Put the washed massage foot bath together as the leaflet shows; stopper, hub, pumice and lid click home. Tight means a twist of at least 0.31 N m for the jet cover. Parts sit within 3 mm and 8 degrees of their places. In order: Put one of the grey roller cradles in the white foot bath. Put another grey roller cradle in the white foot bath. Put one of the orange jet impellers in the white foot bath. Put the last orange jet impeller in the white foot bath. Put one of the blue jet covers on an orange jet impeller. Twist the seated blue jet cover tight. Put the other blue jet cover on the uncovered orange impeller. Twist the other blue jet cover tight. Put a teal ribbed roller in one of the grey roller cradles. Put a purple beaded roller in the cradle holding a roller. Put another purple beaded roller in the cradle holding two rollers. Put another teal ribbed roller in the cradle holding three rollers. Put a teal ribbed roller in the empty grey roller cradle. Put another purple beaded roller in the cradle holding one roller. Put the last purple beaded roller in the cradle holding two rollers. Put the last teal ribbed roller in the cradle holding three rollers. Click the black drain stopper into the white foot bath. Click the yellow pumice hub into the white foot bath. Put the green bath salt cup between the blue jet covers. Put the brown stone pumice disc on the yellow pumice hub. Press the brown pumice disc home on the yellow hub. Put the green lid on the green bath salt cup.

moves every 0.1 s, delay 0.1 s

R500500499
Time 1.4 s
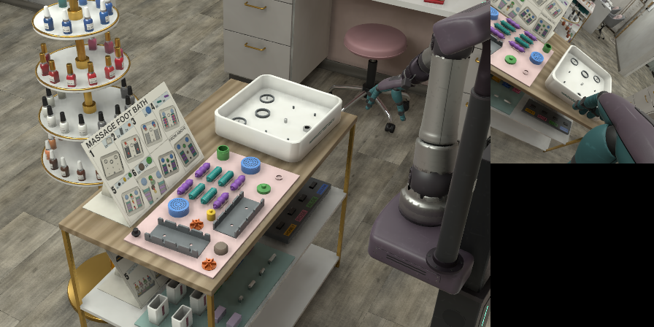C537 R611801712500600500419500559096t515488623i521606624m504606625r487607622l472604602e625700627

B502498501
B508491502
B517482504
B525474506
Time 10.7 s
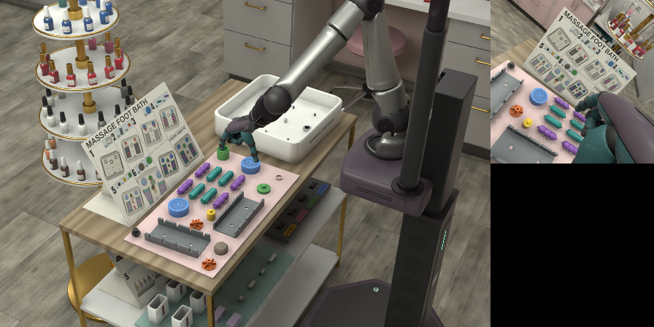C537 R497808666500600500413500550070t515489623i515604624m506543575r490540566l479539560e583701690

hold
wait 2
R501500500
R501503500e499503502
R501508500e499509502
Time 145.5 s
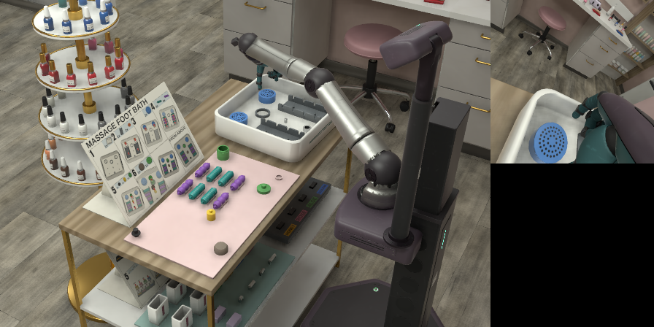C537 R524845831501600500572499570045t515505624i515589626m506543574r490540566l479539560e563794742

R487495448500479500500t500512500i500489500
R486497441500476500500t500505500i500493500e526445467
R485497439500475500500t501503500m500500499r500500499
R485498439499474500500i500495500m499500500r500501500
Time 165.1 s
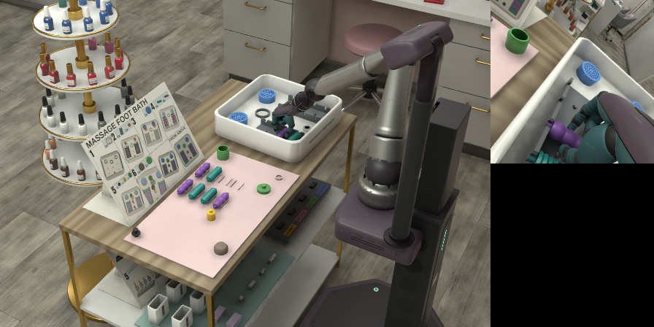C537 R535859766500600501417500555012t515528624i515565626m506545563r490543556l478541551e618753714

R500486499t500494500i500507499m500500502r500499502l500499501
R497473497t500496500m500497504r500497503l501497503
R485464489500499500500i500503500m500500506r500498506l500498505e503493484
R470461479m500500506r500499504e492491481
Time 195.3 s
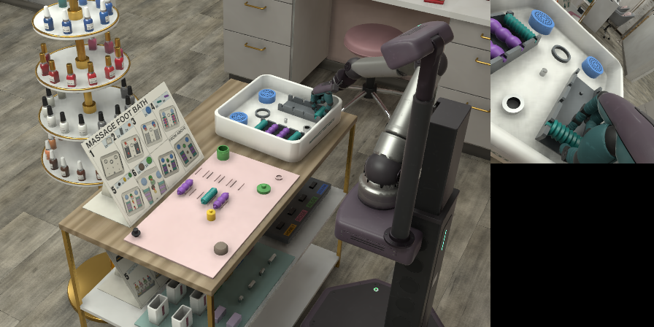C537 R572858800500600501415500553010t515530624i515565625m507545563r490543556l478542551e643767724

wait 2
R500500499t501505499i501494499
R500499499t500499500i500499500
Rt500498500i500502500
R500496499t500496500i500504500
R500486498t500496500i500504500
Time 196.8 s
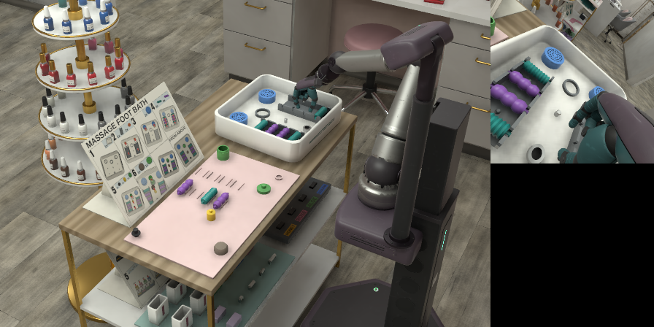C537 R553844785501600501415500552020t515523624i515571625m507544573r490541564l478540557e633756714

R445494449m500500501
R445495449l501500501
R445496450
R445497450500499500500
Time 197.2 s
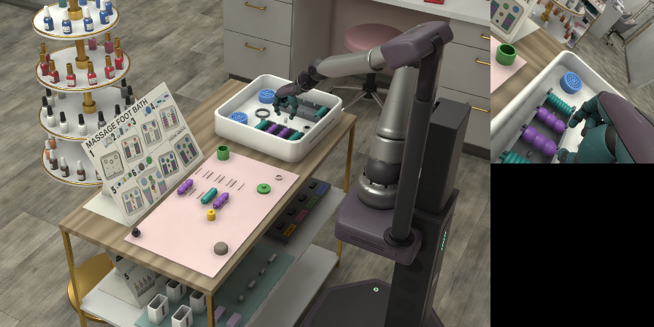C537 R535842769501600501415500552020t515523624i515571626m506544574r490541566l479540559e621750707

R445498450l500499501
R445498449
R445499449
R445499450
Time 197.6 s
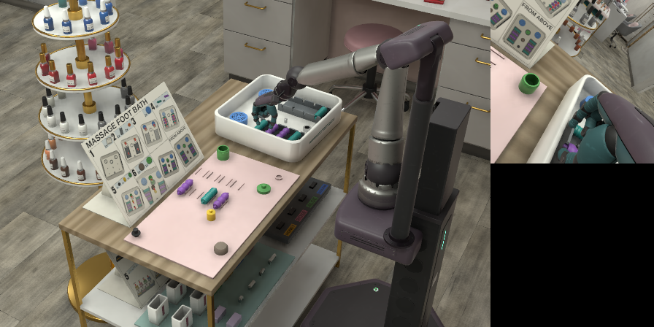C537 R517842754501600501414501551020t515523624i515571626m506544574r490541566l479539560e609748703

R445499450500500501500
R445500449e467505501
R446501449e465507502
R446502449500499501500e462508503
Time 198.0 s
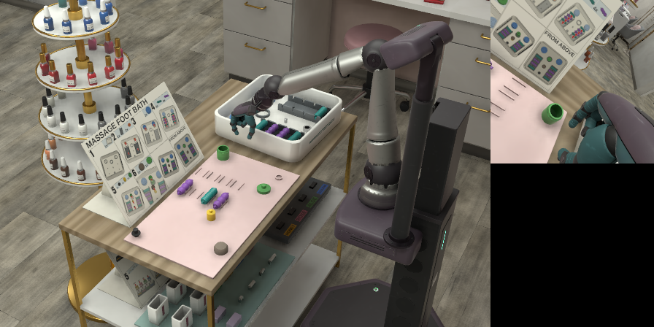C537 R498842738501600500414501551020t515523624i515571625m506544574r490541566l479539560e598748701

R446503450e458509500
R445504450
R445506450
R446508450
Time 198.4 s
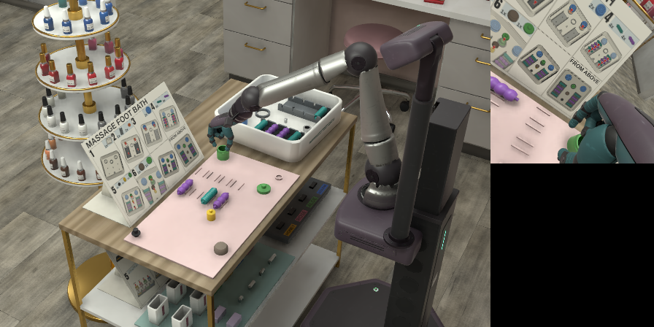C537 R480843723501600500414500551020t515523624i515571626m506544574r490541566l479539560e586751702

R447511450
R448516452
R452520455
R462525465499499501500
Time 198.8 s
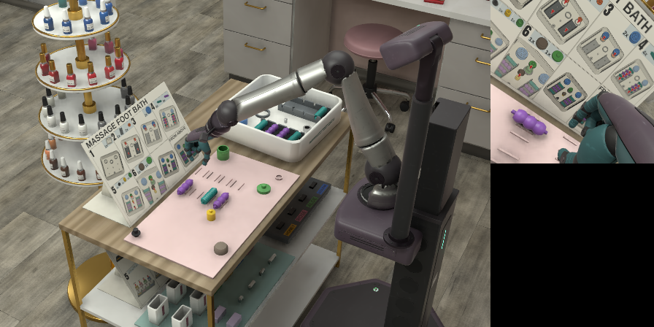C537 R462847708501600500414500551020t515523624i515571625m506544574r490541566l479539560e570757701

R475525476e468520495
R487519487e481514499
hold
hold
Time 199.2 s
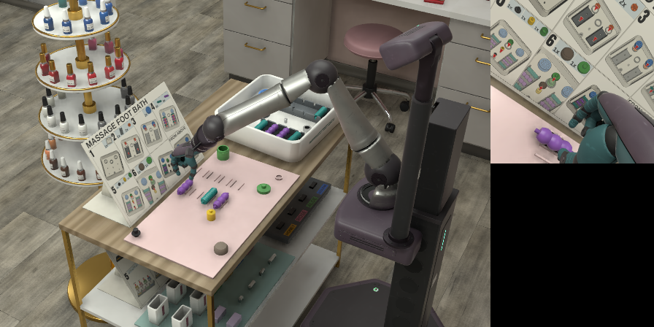C537 R453855700500600500413500550020t515523624i515571625m506544574r490541566l479539560e558763699

hold
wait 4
R502499502
hold
hold
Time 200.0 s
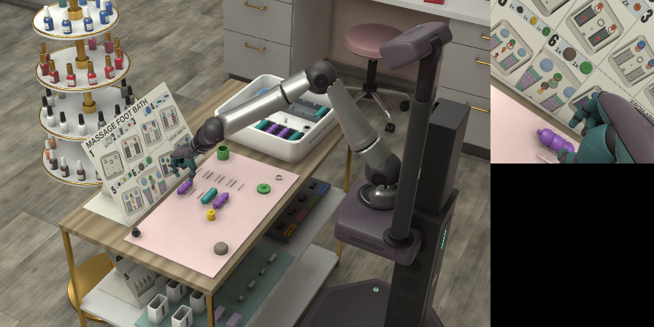C537 R453856700500600500413500550020t515523624i515571625m506544574r490541566l479539560e558764699

hold
hold
R502506500500501500500
R502513500
R502520500
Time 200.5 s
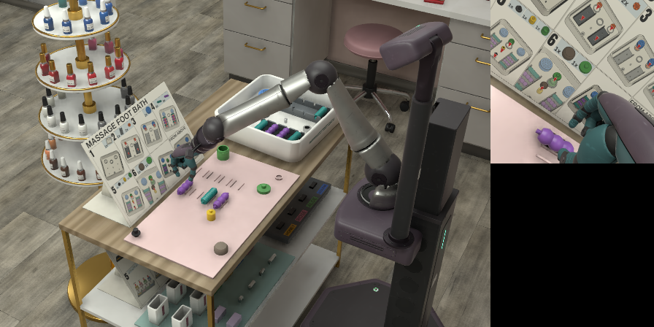C537 R453856701500600500413500550020t515523624i515571626m506544574r490541566l479539560e558764699

R501522500
R502520500
R502517500
R501510500
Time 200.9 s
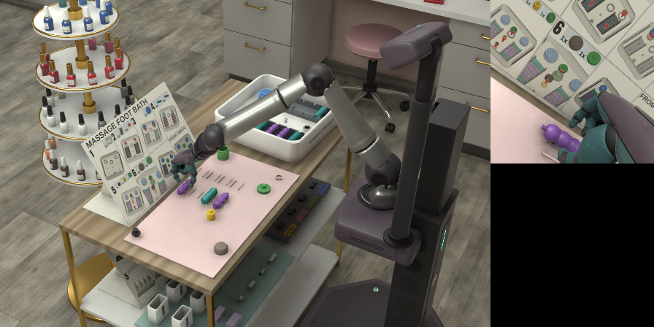C537 R453863700500600500414500551020t515523624i515571625m506544574r490541566l479539560e555766698

hold
R501501501
hold
hold
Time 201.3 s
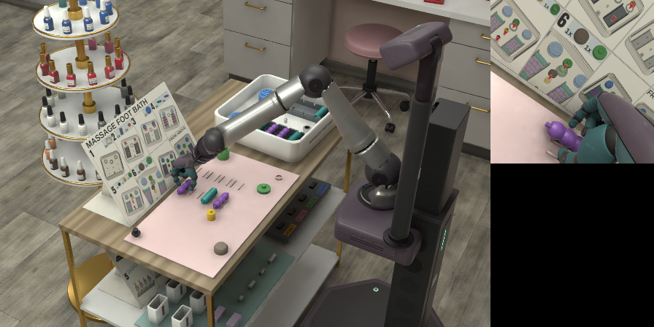C537 R453865700500600500414500551020t515523624i515571626m506544574r490541566l479539560e554766698

Rt500504501i500495500
hold
Rt500504500i500495500
Rt500506500i500495500
Rt500506500i500494500
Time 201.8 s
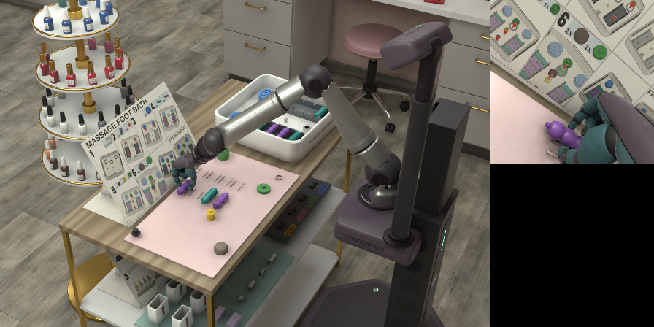C537 R453865700500600500414500551014t515526625i515567626m506544574r490541566l479539560e554767698

Rt500501500i500498500
Rt501504498i501494498m500500499r500500499l500501499
Rt501509497i501490497m500500497r500500497l501500498
Rt501512496i501488496l501500497
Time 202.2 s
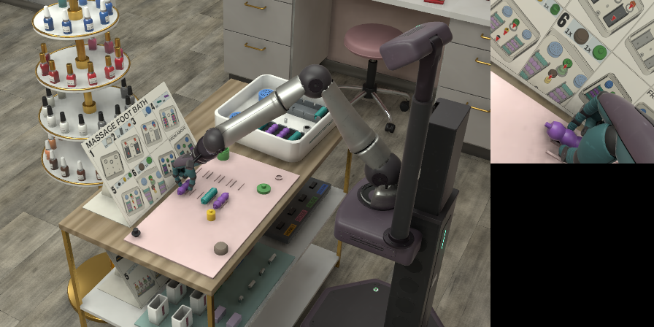C537 R453865700500600500414500551012t515527625i515565626m506544574r490541566l479539560e554766698

Rt501512497m500500497r500500497l501500497
R502492501t501512497m500500497r500500497
R503478502i502489497m500500497l500500498
R510465509m500500497r500500497l500500498
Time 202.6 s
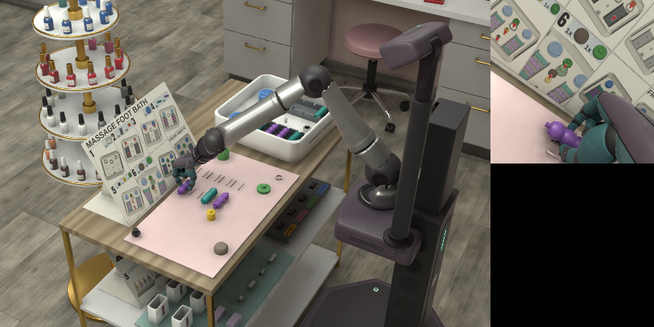C537 R453865700500600500414500551011t515528624i515564625m507544570r491540562l479539556e554766698

R521457521
R533458533m500500497r499500497l500501498
R542464543500501500500e546476515
R547472548m500500497r500501498l500501498e548478515
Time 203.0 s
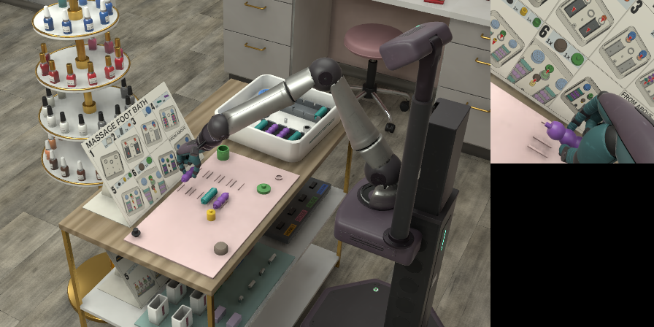C537 R458854706500600500414500551010t515528624i516564625m507544567r490540559l479539554e563761700

R550478550
R551483552
R552486552500501499500m500501499r499501499l500501499
R552489553
